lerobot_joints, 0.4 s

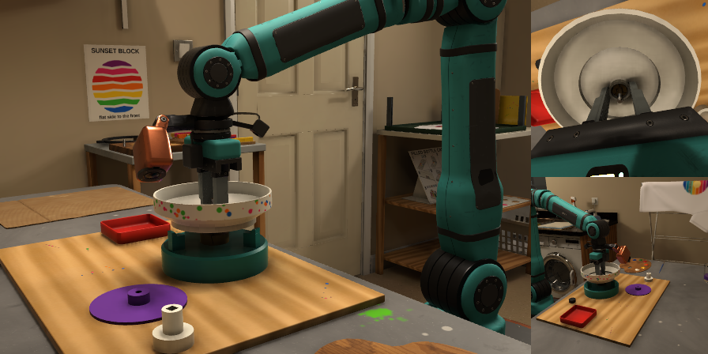R joints 32 -2 112 0 70 -9, 531 -297 103, 0 0 -100, 40 92 0, 35. Camera 1222 253 316, -83 -54 -18, -54 84 -2
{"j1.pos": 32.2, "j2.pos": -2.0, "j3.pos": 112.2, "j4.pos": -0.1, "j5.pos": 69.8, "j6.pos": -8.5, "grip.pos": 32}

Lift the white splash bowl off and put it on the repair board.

{"j1.pos": 32.9, "j2.pos": -2.1, "j3.pos": 104.8, "j4.pos": -0.1, "j5.pos": 77.3, "j6.pos": -9.2, "grip.pos": 27}
